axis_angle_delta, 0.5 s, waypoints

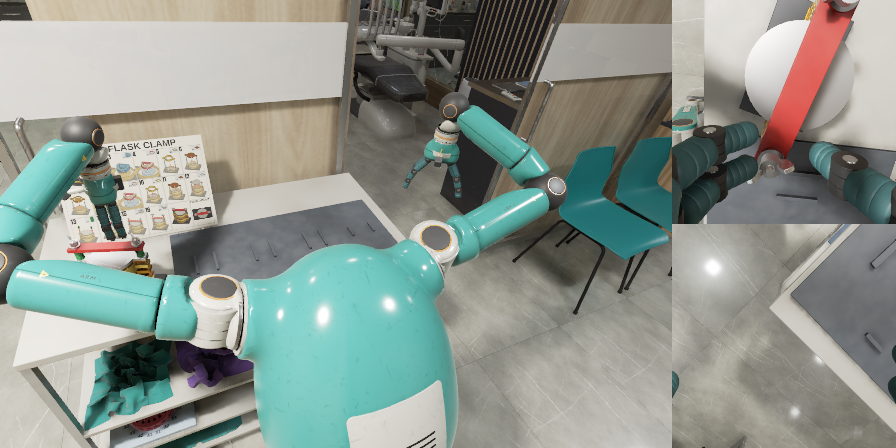R 324 -412 262, 0 0 -100, 67 74 0, 126, tips 0 -75 146, 12 74 147, -12 74 147. L 443 403 229, 0 0 -100, 100 6 0, 31, tips 0 24 145, 12 -24 147, -12 -24 147. Base. Camera -376 249 810, 70 -36 -61, -41 -91 8

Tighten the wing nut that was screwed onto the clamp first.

right position: 0.0 0.0 0.0
left position: -1.2 -2.7 0.0; rotation: -0.01 0.01 1.00 38.9; gripper: 3.1; thumb: 0.0 0.0 0.0; index: 0.0 0.0 0.0; middle: 0.0 0.1 0.0
base: 0.0 0.0 0.0
